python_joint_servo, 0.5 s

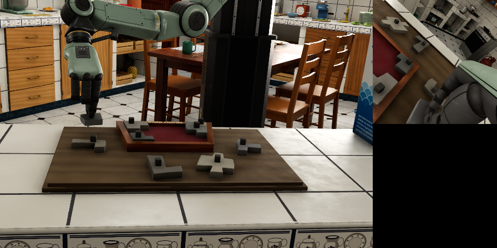R joints 69 39 61 36 -89 -73, 426 -552 992, 0 -1 -100, 99 12 0, 0, tips 20 42 149, 22 69 150, 8 52 79, -13 49 70. Torso joints 780. Base. Camera 1538 -542 1325, -93 20 -31, 19 98 6
arm.servo_j([1.201, 0.677, 1.062, 0.622, -1.556, -1.278])
arm.gripper.move(0.000)
arm.move_thumb(0.020, 0.042, 0.149)
arm.move_index(0.022, 0.069, 0.150)
arm.move_middle(0.008, 0.052, 0.079)
arm.move_ring(-0.013, 0.049, 0.070)
torso.move(0.780)
base.move(0.000, 0.000, 0.000)

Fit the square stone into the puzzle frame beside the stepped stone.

arm.servo_j([1.078, 0.445, 1.524, 0.574, -1.627, -0.955])
arm.move_thumb(0.020, 0.050, 0.147)
arm.move_index(0.023, 0.061, 0.148)
arm.move_middle(0.008, 0.053, 0.076)
arm.move_ring(-0.013, 0.052, 0.067)
